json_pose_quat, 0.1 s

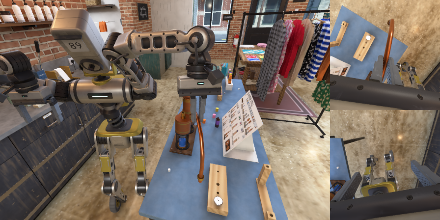R 315 -134 436, 0 0 -100, 0 -100 0, 110. L 405 415 487, 16 0 -99, 5 -100 0, 10. Base. Camera 798 338 751, -86 -4 -51, -2 100 -4
{"right": {"position": [0.315, -0.134, 0.436], "rotation": [0.001, -1.000, 0.000, 0.000], "gripper": 0.110}, "left": {"position": [0.405, 0.415, 0.487], "rotation": [0.000, -0.997, -0.023, -0.079], "gripper": 0.010}, "base": [0.000, 0.000, 0.000]}

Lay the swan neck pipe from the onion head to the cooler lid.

{"right": {"rotation": [0.001, -1.000, 0.001, 0.000]}, "left": {"position": [0.404, 0.415, 0.487], "rotation": [0.000, -0.997, -0.023, -0.080], "gripper": 0.000}, "base": [-0.052, 0.000, -0.027]}
